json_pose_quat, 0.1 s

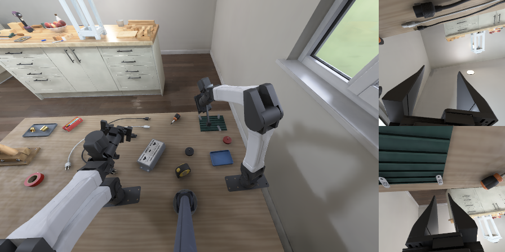R 483 -146 64, 55 14 -82, -24 97 1, 28. L 349 296 131, 99 -7 -12, 11 91 39, 75. Camera -84 -8 640, 63 -7 -78, -11 -99 0
{"right": {"position": [0.483, -0.146, 0.064], "rotation": [0.297, -0.111, 0.948, 0.041], "gripper": 0.028}, "left": {"position": [0.349, 0.296, 0.131], "rotation": [0.656, 0.176, 0.726, 0.111], "gripper": 0.075}}

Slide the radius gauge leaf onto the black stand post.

{"right": {"position": [0.487, -0.145, 0.062], "rotation": [0.296, -0.111, 0.948, 0.040]}}
